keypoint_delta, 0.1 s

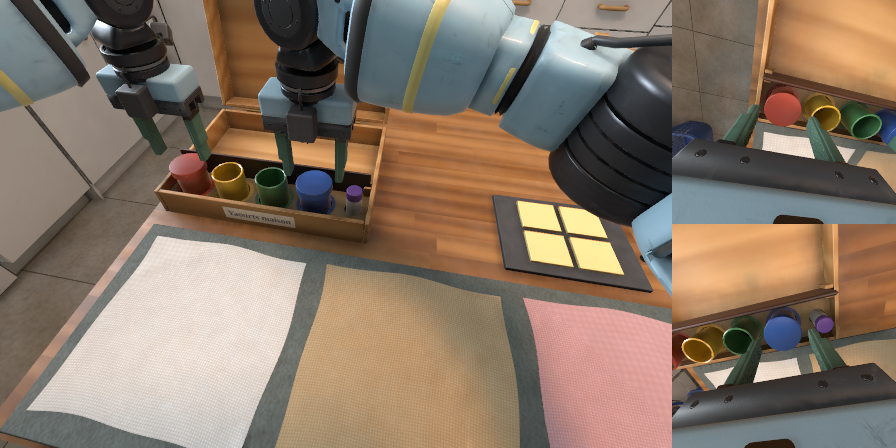R -33 300 358, 0 100 1, 98 0 -20, 66. L -242 297 404, 0 100 0, 98 0 -20, 66. Base. Head 0 50. Camera 406, 0 77 64, 100 0 0

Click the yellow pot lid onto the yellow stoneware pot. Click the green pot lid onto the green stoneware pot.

R517476488500501500500501502 L515477482500500501500500497 B500500500
